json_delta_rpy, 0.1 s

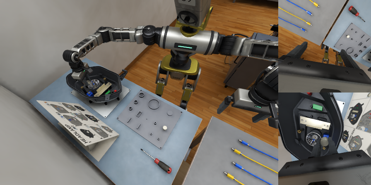R 383 -541 210, -1 1 -100, 99 12 -1, 23. L 459 240 366, 0 0 -100, 0 -100 0, 110. Base. Camera 763 -15 836, -52 -23 -82, -32 94 -7

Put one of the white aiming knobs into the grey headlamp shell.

{"right": {"position": {"x": -3.4, "y": -25.7, "z": -8.2}, "rotation": {"roll": -0.2, "pitch": 0.0, "yaw": 2.4}, "grip": 0.00}}
